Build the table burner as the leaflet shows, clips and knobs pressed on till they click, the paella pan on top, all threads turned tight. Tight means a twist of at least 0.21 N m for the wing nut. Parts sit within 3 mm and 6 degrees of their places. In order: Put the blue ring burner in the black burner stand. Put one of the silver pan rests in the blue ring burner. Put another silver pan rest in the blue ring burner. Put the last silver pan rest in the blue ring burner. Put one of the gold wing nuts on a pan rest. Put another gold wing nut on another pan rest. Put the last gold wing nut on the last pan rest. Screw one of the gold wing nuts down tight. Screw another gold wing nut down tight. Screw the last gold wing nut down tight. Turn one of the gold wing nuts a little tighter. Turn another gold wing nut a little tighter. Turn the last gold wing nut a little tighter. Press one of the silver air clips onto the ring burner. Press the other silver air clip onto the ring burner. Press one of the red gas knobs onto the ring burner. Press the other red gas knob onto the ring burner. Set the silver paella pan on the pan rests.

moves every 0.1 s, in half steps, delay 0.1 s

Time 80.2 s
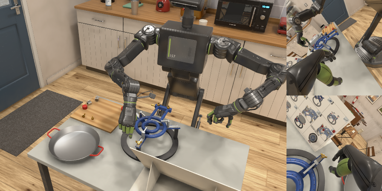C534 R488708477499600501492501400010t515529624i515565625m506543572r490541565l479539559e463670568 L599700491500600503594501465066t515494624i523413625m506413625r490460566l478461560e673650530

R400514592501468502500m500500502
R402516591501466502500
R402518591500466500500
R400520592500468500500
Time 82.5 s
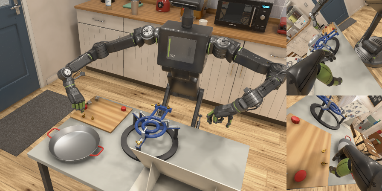C534 R415726543498600500568501427010t515529624i515565625m506543574r490541566l479539560e437666618 L599700491500600503594501465066t515494624i523413625m506413625r490460566l478461560e673650530

hold
R503498501500490500500
R506496501500480500500
R507492500502464499500
R508490502503448501500
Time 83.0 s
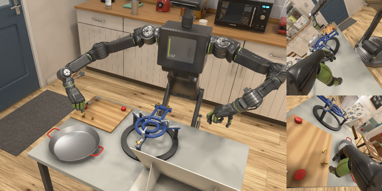C534 R415725542498600499573501432010t515529624i515565625m506543574r490541566l479539560e438666616 L599700491500600503594501465066t515494624i523413625m506413625r490460566l478461560e673650530

R509492499503440501500
R507498500503442501500
R507506500503456501500
R506514501501472502500
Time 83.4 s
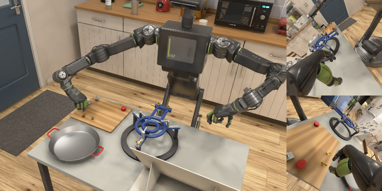C534 R417724542499600500594501467010t515529624i515565625m506543574r490541566l479539560e440665602 L599700491500600503594501465066t515494624i523413625m506413625r490460566l478461560e673650530

R503510501500488500500
R501504502
R501500502
hold
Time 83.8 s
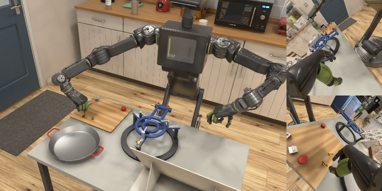C534 R417726542499600500598501479010t515529624i515565625m506543574r490541566l479539560e441665597 L599700491500600503594501465066t515494624i523413625m506413625r490460566l478461560e673650530

R501502502500502500500
R499518503502512499500
R497534502502524499500
R497540502502524499500
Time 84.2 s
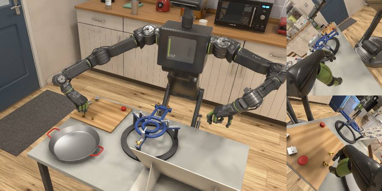C534 R417727542499600501597501475010t515529624i515565625m506543574r490541566l479539560e441665597 L599700491500600503594501465066t515494624i523413625m506413625r490460566l478461560e673650530

R498534504499520498500t500501500i500499500
R501526502t500505499i501495499m500500499r500500499l500500499
R501520502500504500500t499500500i500499500m500501500r500499500l500501500
R502512499t500504499i500496499m500500499r500500499
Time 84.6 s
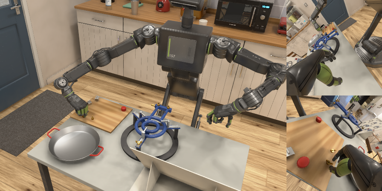C534 R417735543500600501592500462006t516532624i516562625m506543574r490540565l479539559e442669598 L599700491500600503594501465066t515494624i523413625m506413625r490460566l478461560e673650530

R500504500t499498500i499501500m500500501r500500501
Rt500503499i500497499m500500499r500501500
Rt500502501i500498501m500500501r500500501
Rl500499500
Rt500502501i500497501
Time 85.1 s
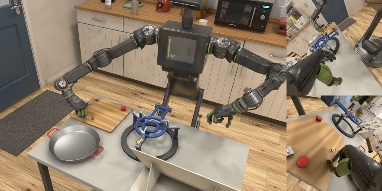C534 R417736543500600502592500461005t515532624i516561625m506544574r490541566l478540560e443669597 L599700491500600503594501465066t515494624i523413625m506413625r490460566l478461560e673650530

Rt500505500i501494500
Rt500505500i501494500
Rt500505500i501494500
Rt500505500i501495500
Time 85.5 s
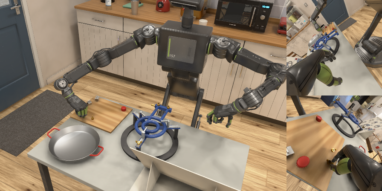C534 R417736543500600502592500461000t515536625i516557626m506544575r490540566l478539560e443669597 L599700491500600503594501465066t515494624i523413625m506413625r490460566l478461560e673650530

Rt500502499
Rt500506497i501493497m500500498r500500499l501501499
Rt501510496i501489496m500500497r500500497l501500497
Rt501512495i501488495l501501497
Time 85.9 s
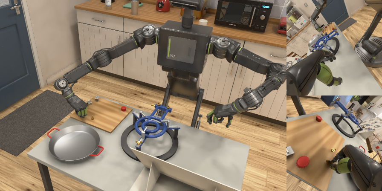C534 R417736543500600502592500461000t515538625i517553626m506544574r490540566l478539560e443669597 L599700491500600503594501465066t515494624i523413625m506413625r490460566l478461560e673650530

R501496502i502489496m500500497r500500497
R501484502t501508497i501493497m500500497r500500497l501500497
R504468499t501505499i501496499m500500497l500500498e488486522
R529452493500502500500m500500497r500500497l500500498e480486546
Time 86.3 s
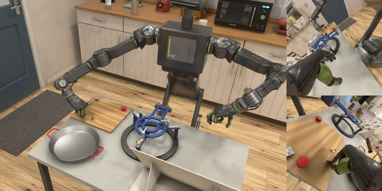C534 R417735543500600502592501461000t515539624i516553626m506544570r490540562l479540556e442669598 L599700491500600503594501465066t515494624i523413625m506413625r490460566l478461560e673650530

R558440486500504500500i501495498m500500497r500501498
R584440479500504500500i501493498l500501499
R598446474499506498500t502506498i501493497l500501499
R606454472499506498500t502508497i501492497m500501498r500501498l500501499
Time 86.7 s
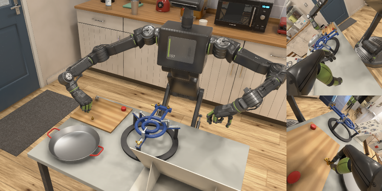C534 R427724539499600502591501459000t515539624i517553626m506544567r490541560l479540554e439666609 L599700491500600503594501465066t515494624i523413625m506413625r490460566l478461560e673650530

R607456470499508498500t502509497i502491496m500501498l500501498
R609458469499508498500t501510497i501490497m500501498r500501498e498494501
R607460470499506498500i502489496m500500498r499501498l500501498
R606462469499506498500t502511497
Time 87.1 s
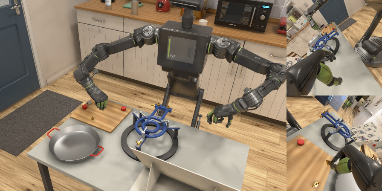C534 R447715533500600502589501455000t515540624i517553625m506545565r490542558l478541553e438666613 L599700491500600503594501465066t515494624i523413625m506413625r490460566l478461560e673650530

R608464468501506497500t502509497i502490496r499501499
R609466469500508500500t501506498i500494498
R609466469500508500500t501504498i500495498m500500501r500500501l501499501
R609468469499508498500m500500502r500500502l501499502
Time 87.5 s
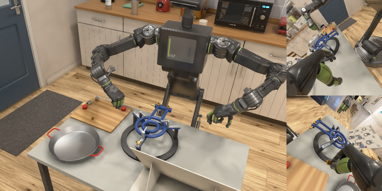C534 R474706525500600502587501450000t515539624i517553626m506545563r490543556l478542551e439667606 L599700491500600503594501465066t515494624i523413625m506413625r490460566l478461560e673650530

R609470469499506498500m500500503r500499502
R611474468499506498500e526502433
R611476468499508498500
R611478468500508500500t502506499r500500501l500500501
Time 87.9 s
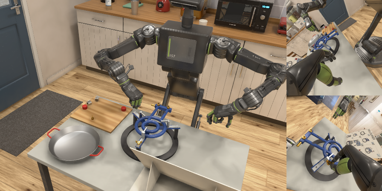C534 R497700518500600502584501446000t515539624i516553625m506544566r490542558l479541553e444668593 L599700491500600503594501465066t515494624i523413625m506413625r490460566l478461560e673650530

R611480468500506500500i501494498
R611488468499508498500t501507498r500501500
R611494468499508498500m500500499r500500499l501500499
R611504468499508498500t501508498i501493498
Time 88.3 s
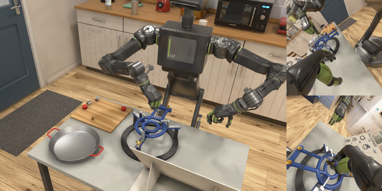C534 R521696510500600502581501441000t516539624i516553625m506545566r490542559l478541554e455669577 L599700491500600503594501465066t515494624i523413625m506413625r490460566l478461560e673650530

R607518470500506500500t501508497i501491497m500500498r500500498
R591540474498506501500t502509497i502490496m500500498r500501498l500501498
R569558481497504499500t502510497i502489496
R537556490t502511496i502489496m500500498
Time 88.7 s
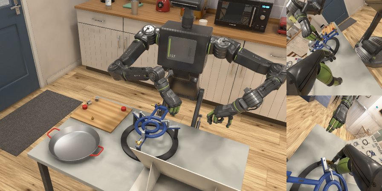C534 R542699504500600502578501438000t515540624i516553626m506545565r490542558l479541553e470672564 L599700491500600503594501465066t515494624i523413625m506413625r490460566l478461560e673650530

R511542498499502498500r500501499
R498522501
Rt501507498i501492497
Rt501504499i501495498m500500501r500499500
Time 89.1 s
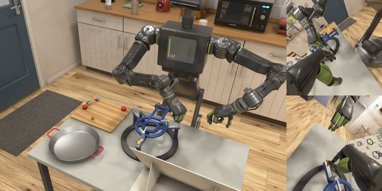C534 R549709502500600502577501436000t516540624i517553626m506545563r490543556l478542551e474676563 L599700491500600503594501465066t515494624i523413625m506413625r490460566l478461560e673650530

R499500503m500500502r500499502l501499501
R499502503m500500503l501499502
R496506501498500501500r500499502
R493512497
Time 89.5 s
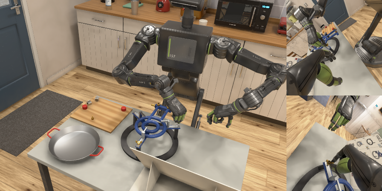C534 R549709502500600501577500436000t516539624i517553625m506545565r490542558l479541552e474676564 L599700491500600503594501465066t515494624i523413625m506413625r490460566l478461560e673650530

R492514495499500503500
R493512497
R497508499
R498508501
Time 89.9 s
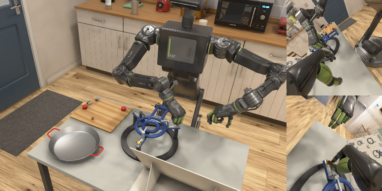C534 R548712501499600501577501436000t516539624i517553625m506545566r490542559l479541553e474677564 L599700491500600503594501465066t515494624i523413625m506413625r490460566l478461560e673650530

hold
hold
hold
hold
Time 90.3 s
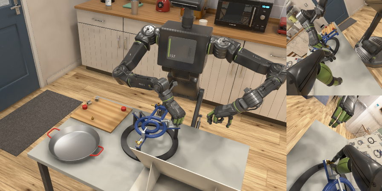C534 R548713501499600501577501436000t516539624i517553625m506545566r490542559l479541553e474677564 L599700491500600503594501465066t515494624i523413625m506413625r490460566l478461560e673650530

hold
R498498504
hold
hold
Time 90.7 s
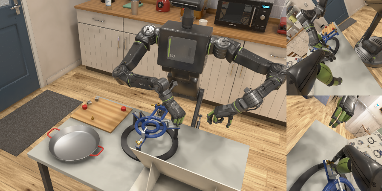C534 R548713501499600501577501436000t516539624i517553625m506545566r490542559l479541553e474677564 L599700491500600503594501465066t515494624i523413625m506413625r490460566l478461560e673650530

hold
R498502501
R499504503t501504499i500496499m500500501r500500501l500500501
R499502503t500501500i500499500r500500501l500500501
